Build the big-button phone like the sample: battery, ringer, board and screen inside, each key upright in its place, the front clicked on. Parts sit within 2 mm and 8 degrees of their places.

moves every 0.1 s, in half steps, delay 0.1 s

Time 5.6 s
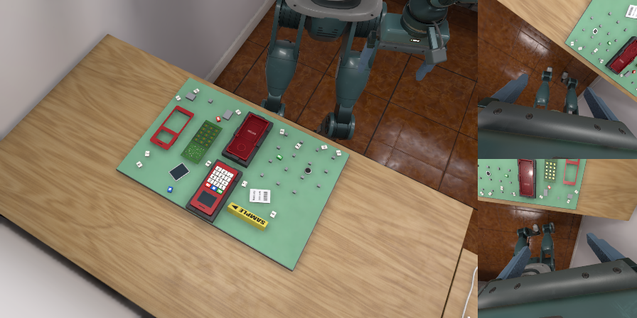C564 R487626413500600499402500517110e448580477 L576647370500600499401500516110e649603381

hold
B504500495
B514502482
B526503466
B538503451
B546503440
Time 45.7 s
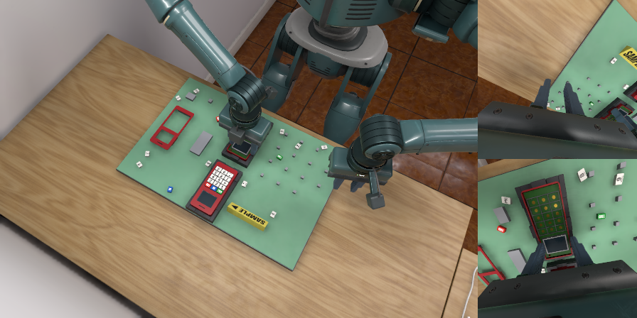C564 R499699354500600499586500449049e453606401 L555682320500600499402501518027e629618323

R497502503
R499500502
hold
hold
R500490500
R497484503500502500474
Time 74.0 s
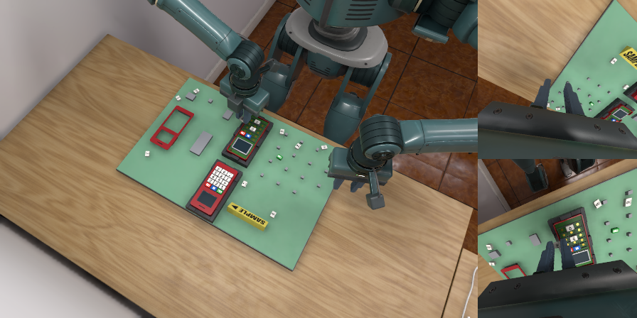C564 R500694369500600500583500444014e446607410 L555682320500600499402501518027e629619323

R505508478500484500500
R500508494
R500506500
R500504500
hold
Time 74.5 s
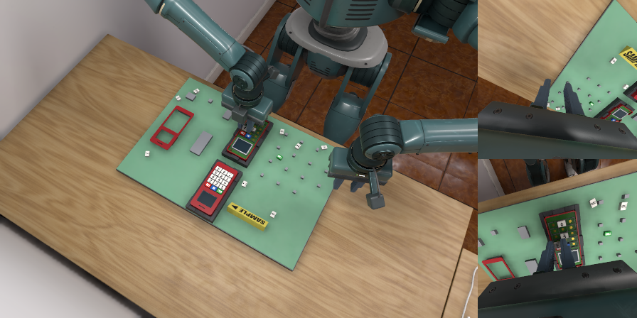C564 R501696366500600500586500450014e447608407 L555682320500600499402501518027e629618323

hold
hold
R500506500
R500510500
hold
R500502500498500499506
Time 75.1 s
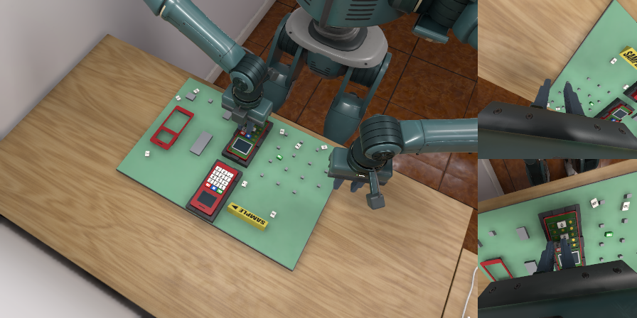C564 R501697366500600500586500449014e447609407 L555682320500600499402501518027e629618323

hold
R499500502500500500500
hold
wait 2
R500490500
R496484498500496500503
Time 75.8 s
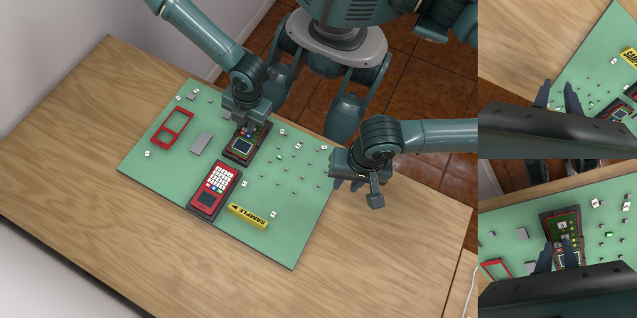C564 R501697367500600499586499449020e447609408 L555682320500600499402501518027e629618323

R481486494500480500500
R459492489500462500500
R433492485500440500500
R415492480502420501500
R407494479503412499500e474502541
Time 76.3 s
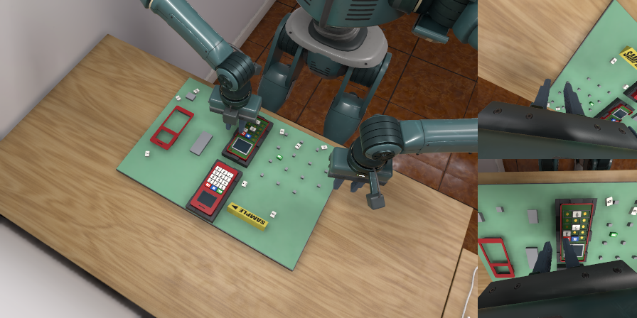C564 R489694364500600499599500484023e442609415 L555682320500600499402500518027e629618323

R405496478501410498500e478504536
R405500478498410499500
R407506479499410502500
R408510477499412502500
R408512477500412500500
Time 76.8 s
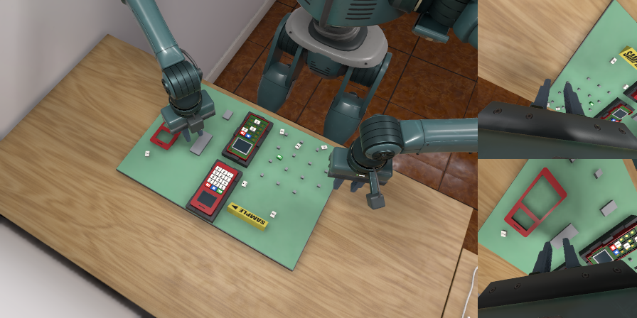C564 R463694358500600500578500563023e437612423 L555682320500600499402500518027e629618323

R405516478500410500500
R412520478498414499500
R427518483497430501500
R449512487497448501500e502508496
R474506494499472502500
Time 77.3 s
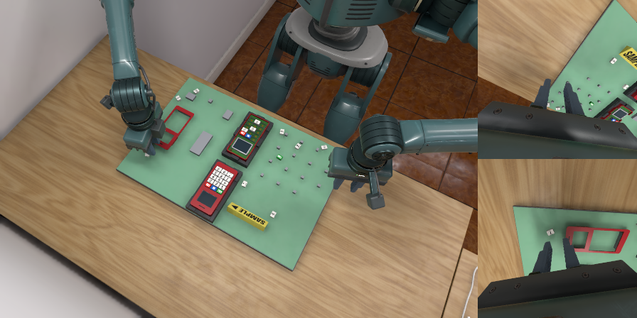C564 R441698353500600499519501598023e436618424 L555682320500600499402501518027e629618323

R493504497
R500502500500498500500
hold
R500500500
hold
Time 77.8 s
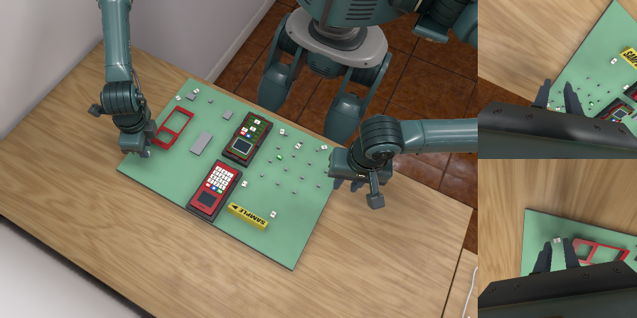C564 R437699352500600499506501600023e436618423 L555682320500600499402501518027e629618323

R501504498
R500514500500496500500
R500524500500492500500
R500522500
R500512500
R500504500
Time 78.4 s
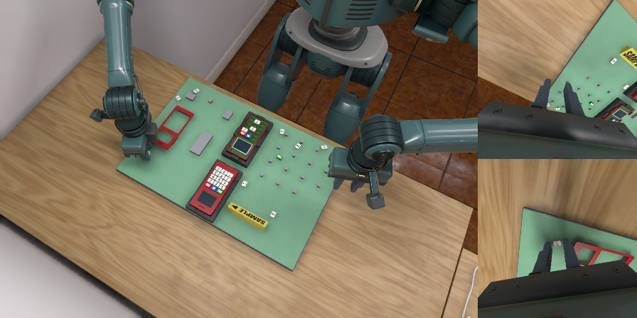C564 R438704352500600499503501600023e437620422 L555682320500600499402501518027e629618323

R500502500500500500489
R500500500
hold
hold
hold
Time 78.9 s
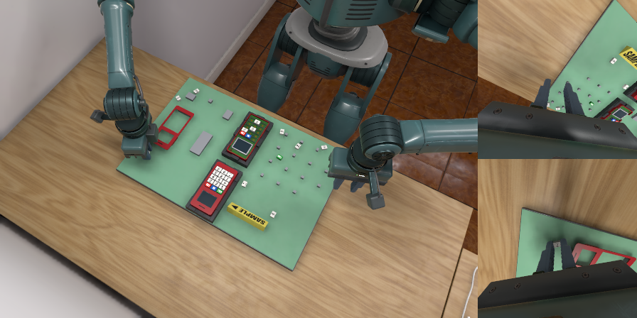C564 R438704352500600499503501600014e437620422 L555682320500600499402501518027e629618323

R500500500500500500497
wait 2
R500484500
R504468502500502500500
R524470506500520500500
R547482511500540500500
R576484516502562501500
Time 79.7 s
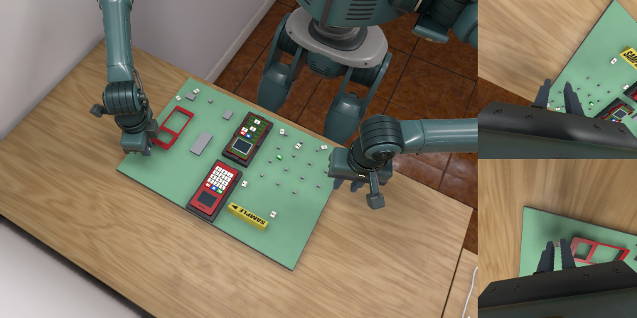C564 R441699353500600499513501599014e436617424 L555682320500600499402501518027e629618323

R598480519502580501500
R608480521502588501500e510468487
R609484524500592500500
R609490524500592500500
R607492523501592498500
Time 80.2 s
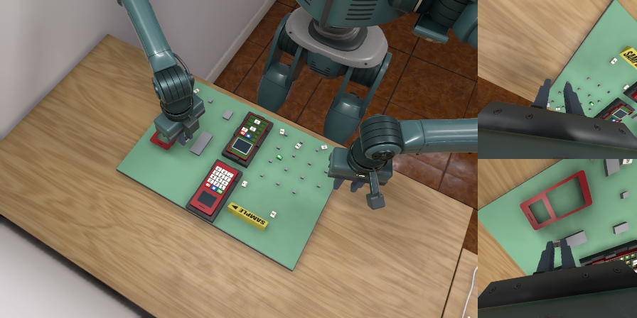C564 R469694358499600500579501561014e439610420 L555682320500600499402501518027e629618323

R607496523501592498500
R607502523500590500500e533484451
R608506521500590500500
R604506522500588500500
R586506518500574500500
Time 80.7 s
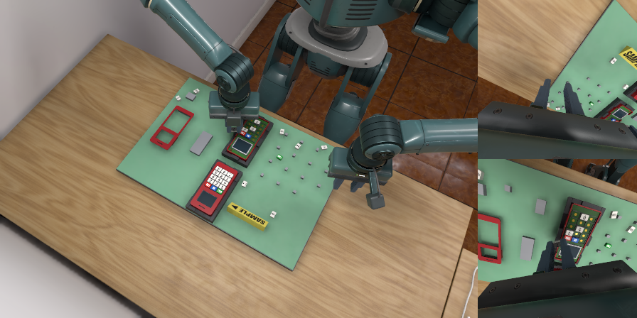C564 R499694365500600500598500480014e448607406 L555682320500600499402501518027e629618323

R560506512498552499500
R532508507498528499500
R509508504
R498506499
R498504499
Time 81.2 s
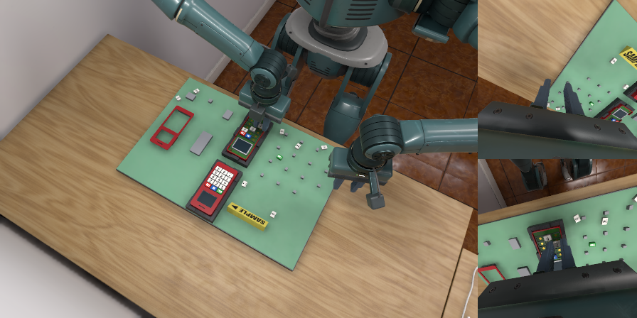C564 R511696367500600499586499450014e452608401 L555682320500600499402501518027e629618323

hold
hold
hold
R498506499
R498510499
R500506500
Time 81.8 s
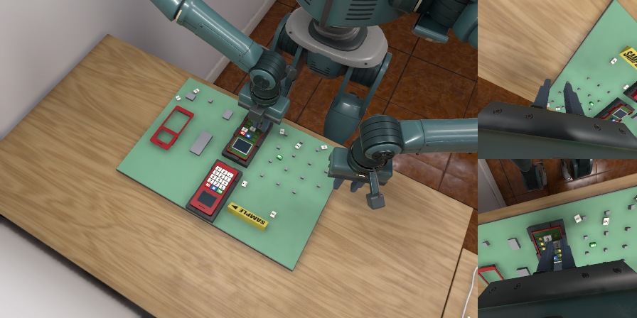C564 R510697367500600499587499450014e452609401 L555682320500600499402501518027e629618323

R500500500500502500506
hold
R500500500
hold
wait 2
R500492500
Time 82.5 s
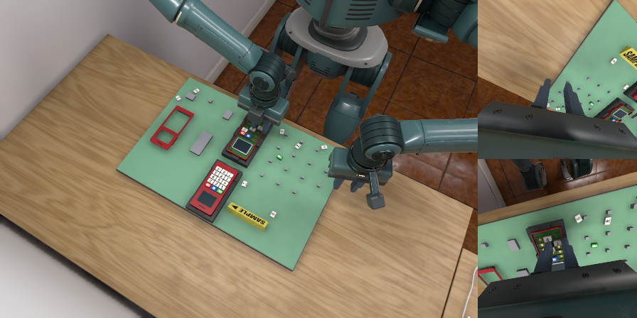C564 R510697367500600499586499449020e452609401 L555682320500600499402501518027e629618323

R497484501500500500503
R478484510500504500500
R456490523500512500500
R429492535500518500500
R407492546500524500500e444488587
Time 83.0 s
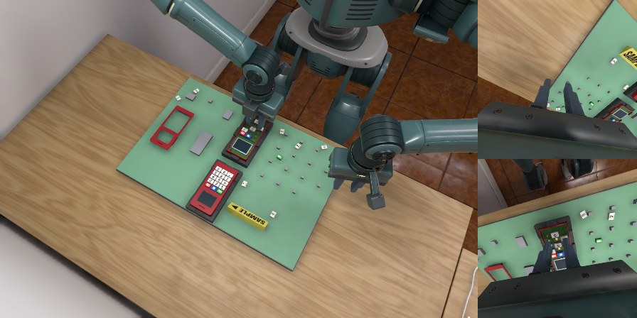C564 R504694370500600499583499444023e445607411 L555682320500600499402500518027e629618323

R401494550500526500500e445490601
R401498550500526500500e452500605
R401506550502526501500e457518608
R401512550502526501500e464536613
R401520550500526500500e473550617
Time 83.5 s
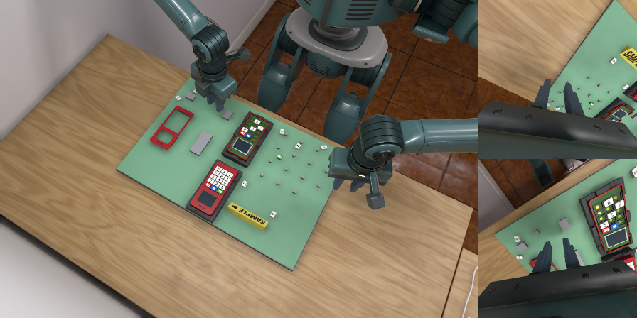C564 R476694384500600499566499425023e432609441 L555682320500600499402500518027e629619323

R404522549500524500500e485544609
R420520540502520501500
R444514526501514503500
R471510512499508502500
R492504503500502500500
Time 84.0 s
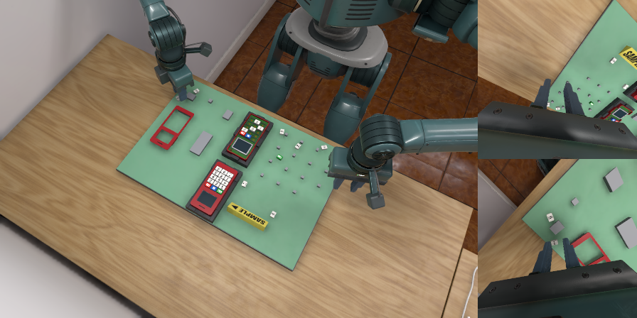C564 R455699395500600499552499414023e430617461 L555682320500600499402500518027e629618323

R500502500
hold
hold
hold
R502512501500496500500
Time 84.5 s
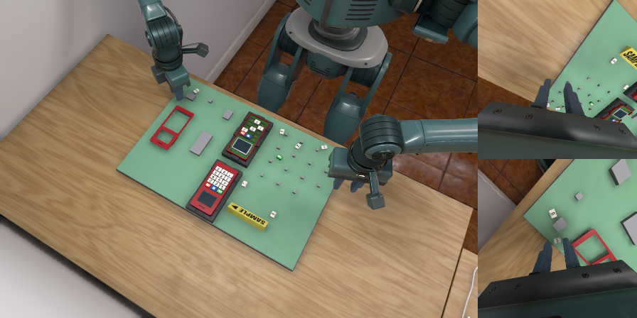C564 R455700395500600499551499414023e430617461 L555682320500600499402501518027e629618323

R503524499500492500500
R501522498e499516493
R498512499e499516502
hold
R500500500500500500489
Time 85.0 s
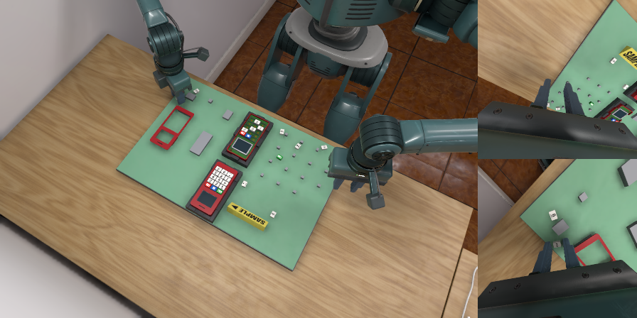C564 R455704395500600499554499416023e430620460 L555682320500600499402501518027e629618323

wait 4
R500500500500500500497
hold
hold
R500488500
R501476498500496500500
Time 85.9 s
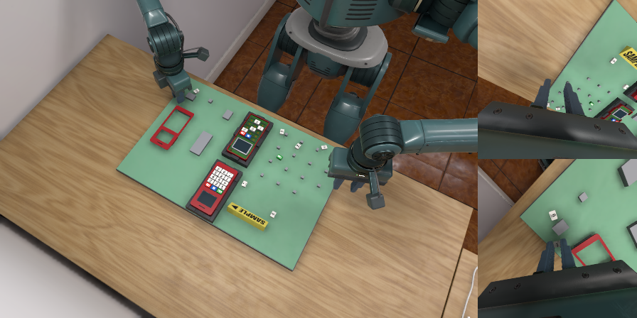C564 R455703395500600500554500416014e430619460 L555682320500600499402501518027e629618323

R509478493500480500500
R522488488500460500500
R534488480500434500500
R542486472500414500500
R547488470500408500500e501482446
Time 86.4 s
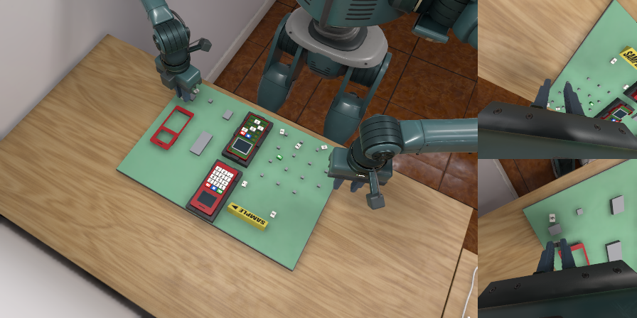C564 R462698390500600499587500451014e430618454 L555682320500600499402501518027e629618323

R547488470501408498500
R546488472501406498500
R546490472500406500500
R547490470498408499500e512486446
R547490470499406497500
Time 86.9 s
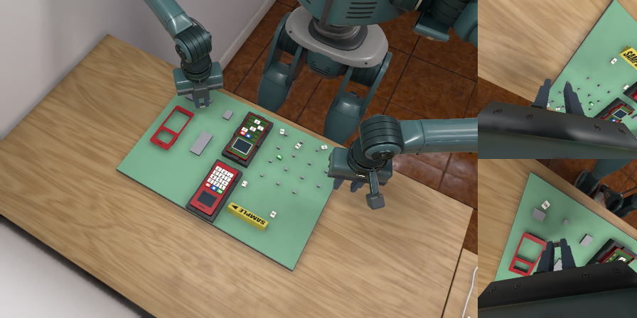C564 R475695382500600500593500538014e432614438 L555682320500600499402501518027e629618323

R547492470500406500500
R546494472500408500500
R546496472500406500500e524492443
R547498470500406500500e522492446
R547500470500408500500e524498447
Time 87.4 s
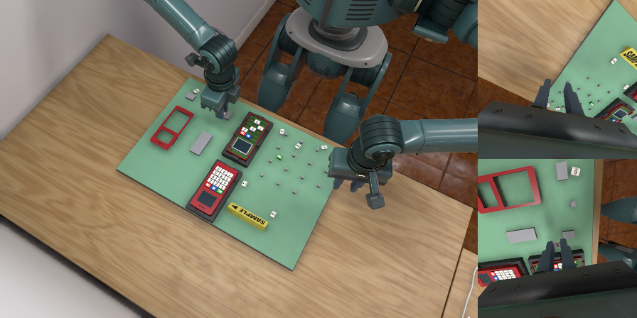C564 R488693374500600500527500596014e437612422 L555682320500600499402501518027e629619323

R546502472500408500500e525500450
R545502471500406500500e530502450
R547502470501406498500e531502452
R547504470499406497500e532504455
R545506471498410499500
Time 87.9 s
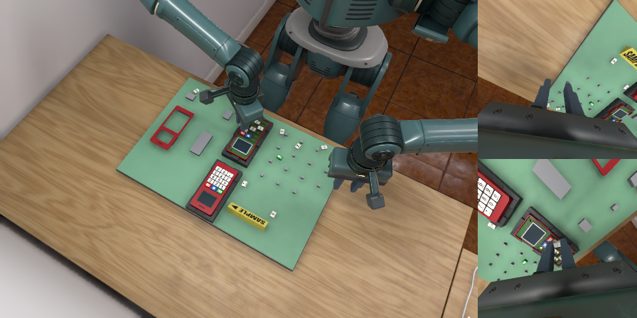C564 R501694365500600500442500581014e445612408 L555682320500600499402501518027e629618323

R537504479498426499500
R526502485500448500500
R513504490500472500500
R503508497
hold
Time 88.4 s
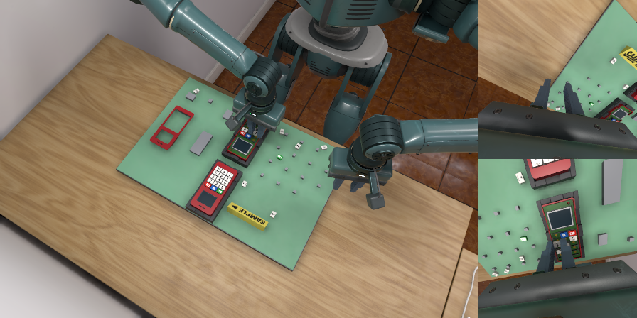C564 R507696362500600499414501550014e450614403 L555682320500600499402501518027e629618323

R500504500
hold
hold
hold
R499506502
R499510502
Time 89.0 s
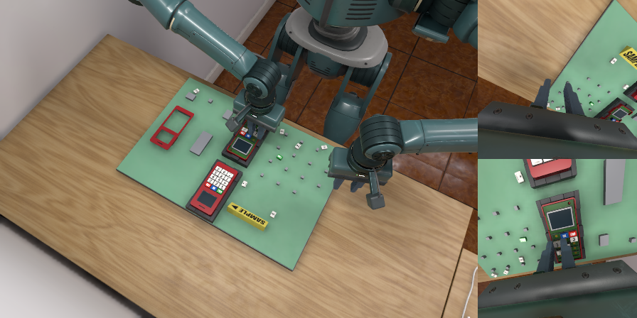C564 R508696362500600499414501551014e450614402 L555682320500600499402501518027e629618323

R500508500
R500502500500500500506
R500500500
hold
hold
R500490500
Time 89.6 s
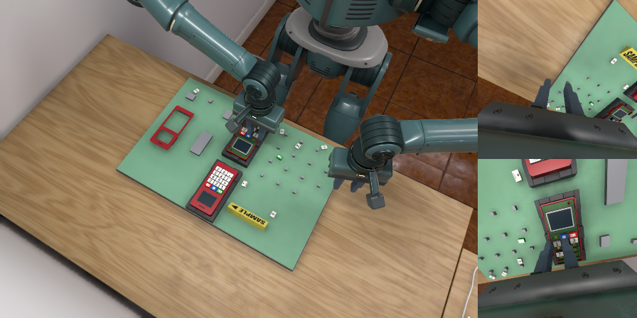C564 R507698362500600499414501551020e450615402 L555682320500600499402501518027e629618323

R497482503
R485484515500504500500
R469492533500508500500
R449492550500512500500
R434492564500518500500e446484582
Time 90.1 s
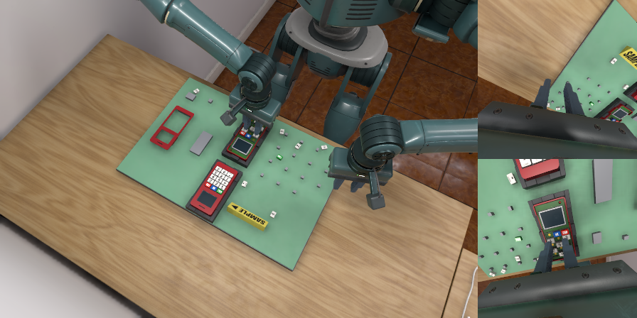C564 R503694367500600499416501554020e444613411 L555682320500600499402500518027e629618323

R429494572500520500500e448488593
R429500572500518500500e455496598
R429506570500518500500
R429512570502518501500
R429518572502518501500
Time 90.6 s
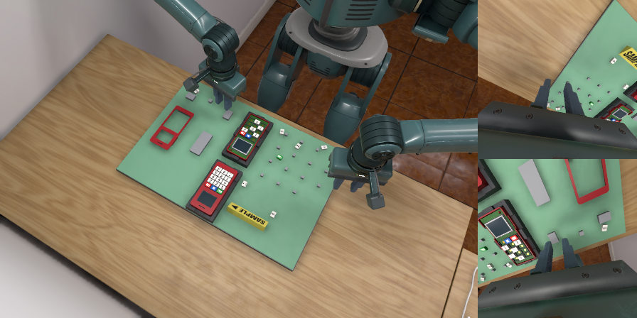C564 R483694386501600498427502569020e432613439 L555682320500600499402500518027e629619323

R432520569500518500500
R446518556500516500500
R462516538502510501500e499522565
R479510519502506501500e502516531
R493506506e501506509
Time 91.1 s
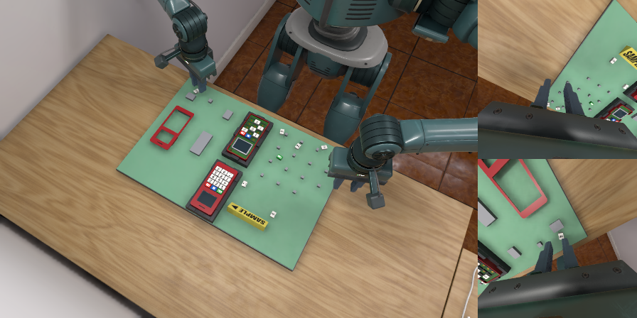C564 R468699402501600499437501578020e430618462 L555682320500600499402500518027e629618323

hold
hold
hold
hold
R498514499500496500500
R498526499499494502500
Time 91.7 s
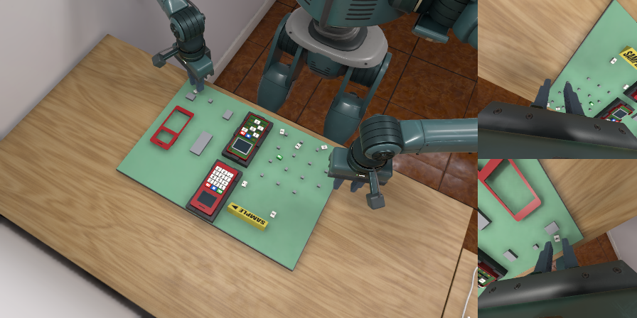C564 R468700402500600499437501578020e430619461 L555682320500600499402501518027e629618323

R500522500
R500512500500498500500
hold
R500502500500500500489
R500500500
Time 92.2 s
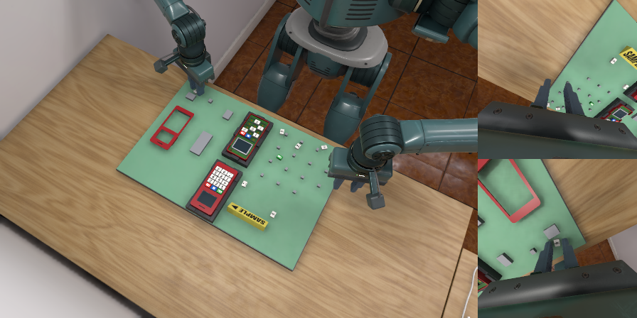C564 R468704402500600499435501576020e430620460 L555682320500600499402501518027e629618323

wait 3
R500500500500500500497
hold
hold
R500488500
R502474496500502500500
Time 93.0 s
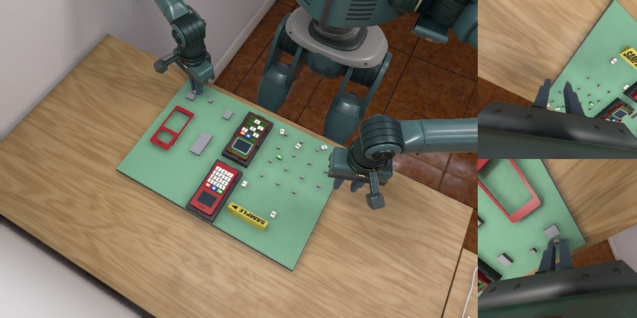C564 R468703402500600499435501576009e430620461 L555682320500600499402501518027e629618323

R516474483500518500500
R535480469500536500500
R557478448500556500500
R572474432501572498500e511482385
R579478425501578498500
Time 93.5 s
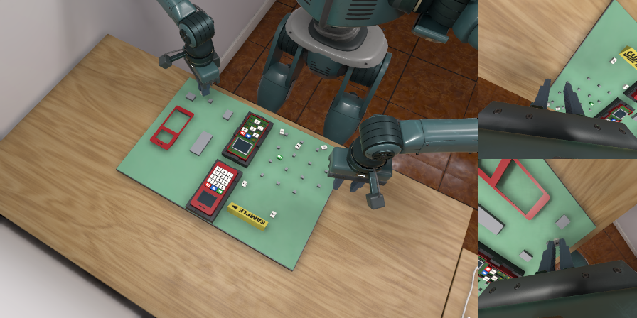C564 R477696393500600499464501593009e431617443 L555682320500600499402501518027e629618323

R579486425500580500500
R578496427500582500500
R576502428498578499500
R561504441498562499500
R546504458498546499500
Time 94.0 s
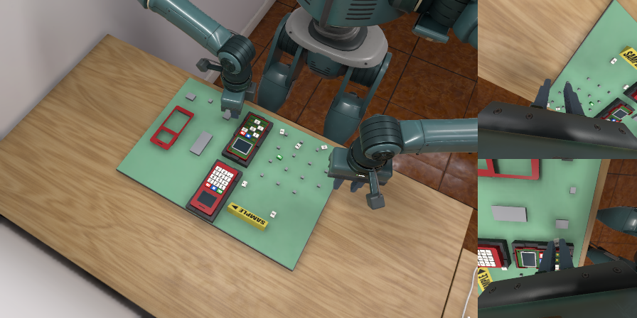C564 R499694372500600500536500593009e441618413 L555682320500600499402501518027e629618323

R522506479498526499500
R505508493
R500506500
R499504502
hold
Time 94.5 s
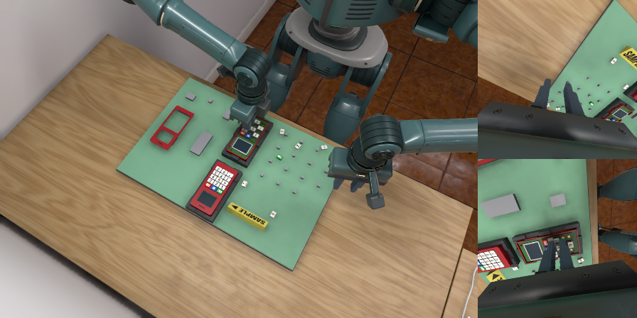C564 R503696368500600499551501586009e444620410 L555682320500600499402501518027e629618323

hold
hold
R500506500
R500510500
R500508500
R500504500500500500507
